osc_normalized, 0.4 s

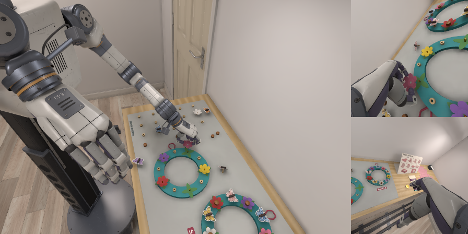R 451 -221 506, 0 0 -100, 98 -21 0, 96, tips 15 -12 123, 21 106 124, 4 106 125, -13 107 122, -28 104 102. L 523 202 62, 0 1 -100, -99 -14 0, 22, tips 16 -21 107, 16 -73 108, 7 -43 71, -9 -41 63, -21 -39 56. Base. Camera 649 -390 800, -22 70 -68, 95 30 0

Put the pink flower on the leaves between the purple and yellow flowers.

[0.000, 0.000, 0.000, 0.000, 0.000, 0.000, -1.00, 0.000, 0.000, 0.000, 0.000, 0.000, 0.000, 0.000, 0.000, 0.000, 0.000, 0.000, 0.000, 0.000, 0.000, 0.000, 0.015, -0.056, -0.036, -0.003, 0.000, -0.024, 0.59, 0.000, 0.000, 0.000, 0.000, 0.000, 0.000, 0.000, 0.000, 0.000, 0.000, 0.000, 0.000, 0.000, 0.000, 0.000, 0.000, 0.000, 0.000]
